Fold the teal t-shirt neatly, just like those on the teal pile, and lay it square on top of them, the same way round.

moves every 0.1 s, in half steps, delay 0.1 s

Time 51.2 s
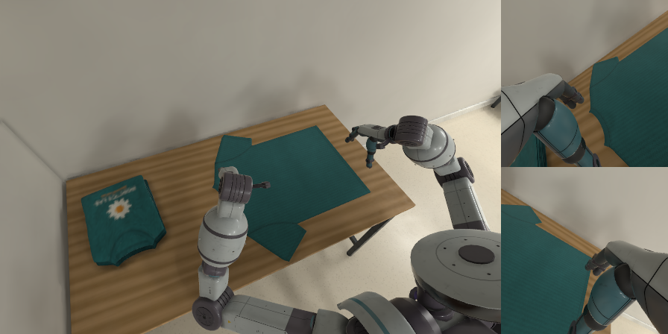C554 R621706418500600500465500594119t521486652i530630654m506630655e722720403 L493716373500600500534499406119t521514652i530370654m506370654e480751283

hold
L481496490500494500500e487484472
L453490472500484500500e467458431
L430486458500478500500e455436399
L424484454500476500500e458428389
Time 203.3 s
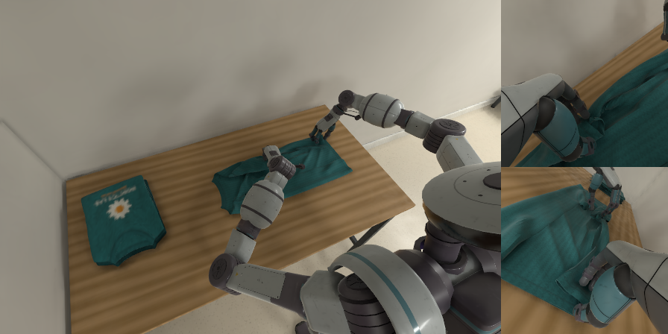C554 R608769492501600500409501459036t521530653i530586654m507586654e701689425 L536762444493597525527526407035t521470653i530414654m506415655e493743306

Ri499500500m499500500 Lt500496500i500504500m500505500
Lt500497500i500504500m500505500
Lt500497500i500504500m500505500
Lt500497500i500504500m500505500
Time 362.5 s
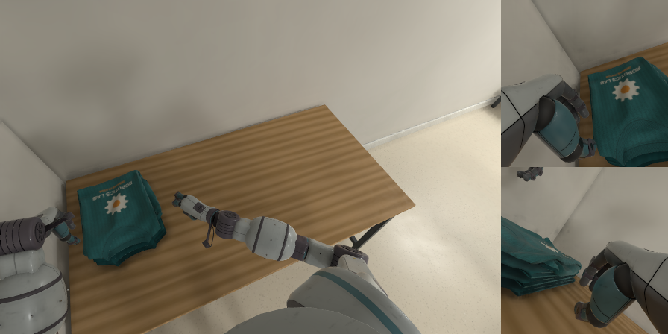C554 R438755374446576538438435543030t522535652i530584654m506586654e593732310 L363713329512599499567491426042t521473653i530411654m506411654e393720217

R486496456504514505500t500500501i500499500m500499500
R485500458504514505500t500496501i500502500
R481498459503514503500i500505501m500502501
R479498460503514503500e454536418
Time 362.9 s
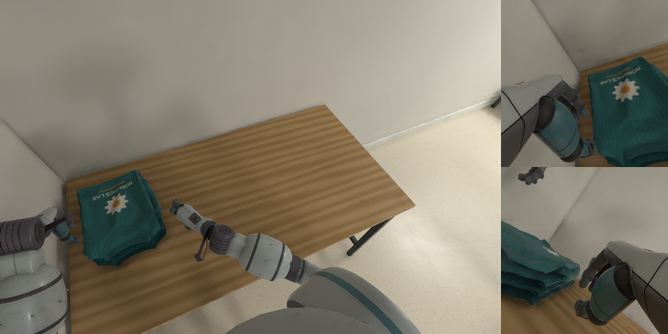C554 R436754365448573544444432548028t522535653i530583654m506584654e587741292 L363713329512599499567491426042t521473653i530411654m506411654e393720217

R476498463504514505500e450532417
R476500465503514503500
R478496474503512503500
R483500480501508502500
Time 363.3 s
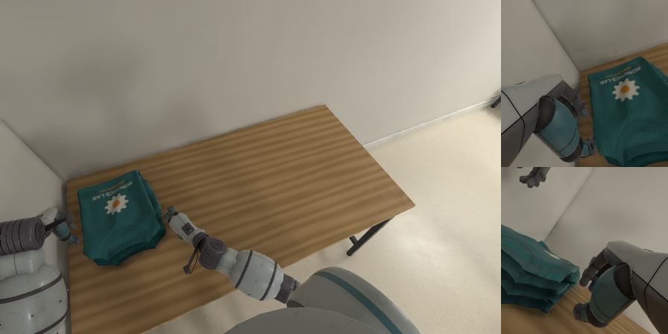C554 R431754358451572550451430552034t521531653i530585655m506585654e577748277 L363713329512599499567491426042t521473653i530411654m506411654e392720217

hold
hold
hold
R500502500
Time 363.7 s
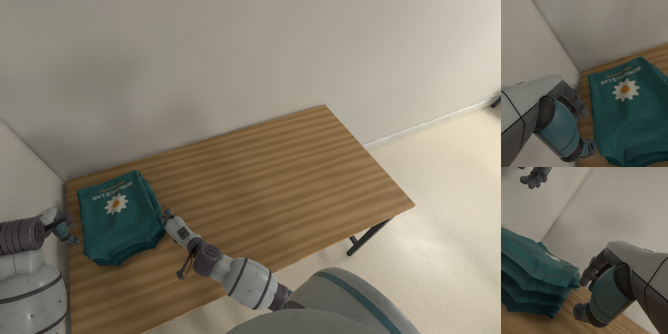C554 R429753356453571552453429553034t521531653i530585655m506585654e573749270 L363713329512599499567491426042t521473653i530411654m506411654e392720217

L501500502
R504500502500498500500 L507500502
R511500507501496502500 L515502505501502502500
R520498514501492502500 L528504511
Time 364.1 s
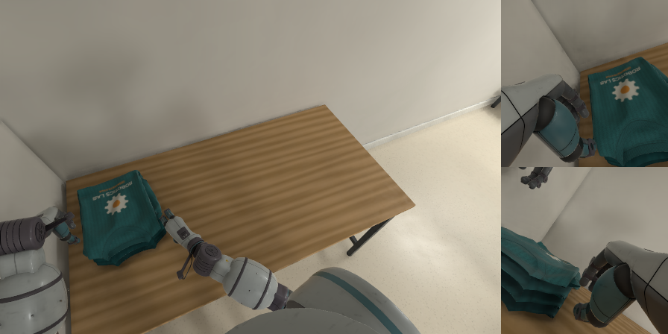C554 R429754356452571552453430553034t521531653i530585655m506585654e573749271 L363713329512599499567491426042t521473653i530411654m506411654e393720217

R527500516501488502500 L540506516500502503500
R531498521500488500500 L552506521501502504500
R531500518500488500500 L559510523501502504500
R530498519501488502500 L563512525503504503500
